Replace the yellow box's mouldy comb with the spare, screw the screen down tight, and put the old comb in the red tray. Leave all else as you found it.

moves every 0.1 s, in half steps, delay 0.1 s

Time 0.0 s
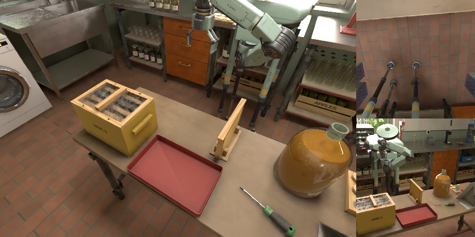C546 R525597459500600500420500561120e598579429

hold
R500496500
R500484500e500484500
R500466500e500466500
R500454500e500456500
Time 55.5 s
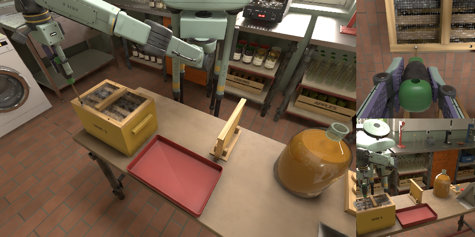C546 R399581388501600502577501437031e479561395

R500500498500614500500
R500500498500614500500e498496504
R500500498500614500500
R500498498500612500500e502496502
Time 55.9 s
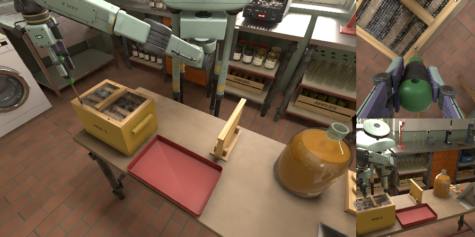C546 R399581388502600501502501400031e479560396

R500500498500614500500
R500500498500612500500e502498502
R498500498500614500500
R498498500500614500500e500500500
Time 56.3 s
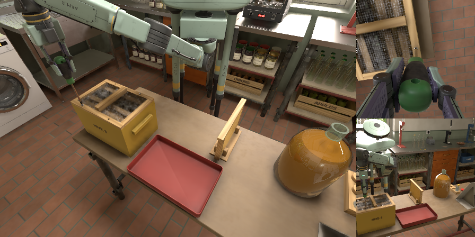C546 R399581387502600499426501433031e479560396

R498500500500614500500
R498500500500612500500
R498500500500612500500e502502498
R498500500500612500500
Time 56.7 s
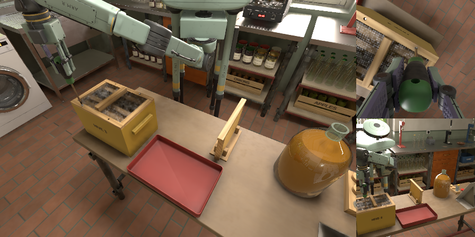C546 R399581387501600498401501514031e479561395

R500500502500604500500
R500506500500564500500
R500512500500516500500
R500510500500456500500e506494502
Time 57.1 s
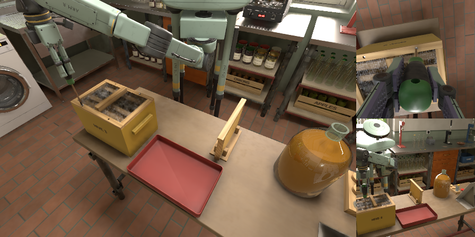C546 R399581387499600498426501567031e479562394

R502506500500410498500
R502506498500388498500
R502506498500384498500
R502504500500386500500
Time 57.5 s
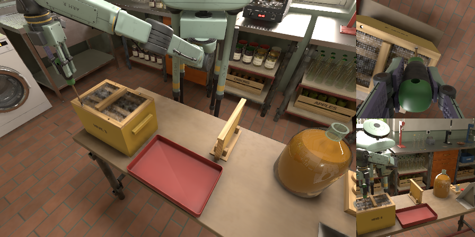C546 R399582387500600498400501508031e480560395

R502504500500386498500
R502504500500384498500
R502504500500386498500e500502498
R502504502500386500500
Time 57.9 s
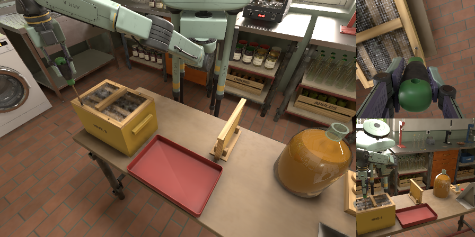C546 R399582388501600500430501429031e480558397

R500504500500388498500e500504500
R500504500500386498500
R500504502500386498500e502504498
R500504502500386500500
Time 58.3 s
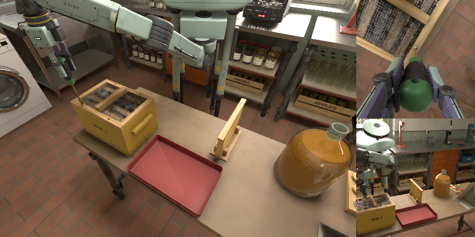C546 R399582388501600501507501400031e480558396

R500504500500384500500e502504494
R498504500500382498500
R498504500500386498500e502502498
R498504500500384500500
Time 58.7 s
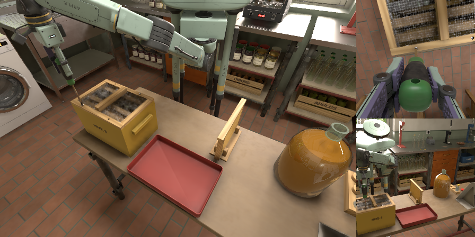C546 R399582388500600502581501441031e481558396

R498504500500386500500e504502496
R498504500500386498500
R498504498500384498500e500504498
R498504498500384500500
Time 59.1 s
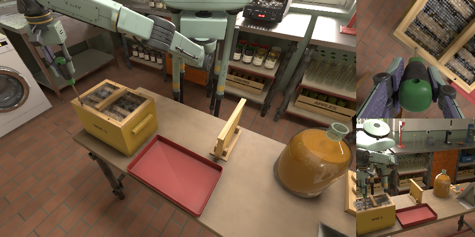C546 R399582388499600501599501512031e482558396

R500504498500386500500e502504498
R500504498500386500500
R498504498500392498500e498506500
R498504498502434498500
